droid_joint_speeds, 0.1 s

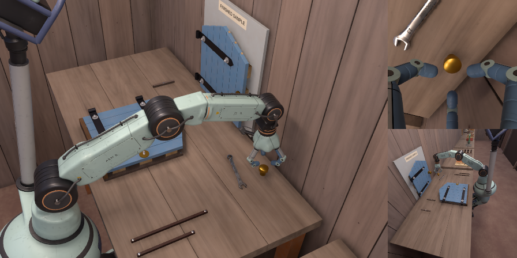R joints 8 47 46 2 72 -11, 660 -86 69, 9 0 -100, 99 6 9, 48, tips 0 -32 133, 28 16 133, -28 16 133. Torso joints 207. Base. Camera -28 -859 1070, 35 68 -65, 90 -45 2

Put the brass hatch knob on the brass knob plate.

[-0.01, 0.08, 0.07, 0.00, -0.15, 0.00, 0.66, 0.000, 0.000, 0.000, 0.000, 0.000, 0.000, 0.000, 0.000, 0.000, 0.000, 0.000, 0.000, 0.00]
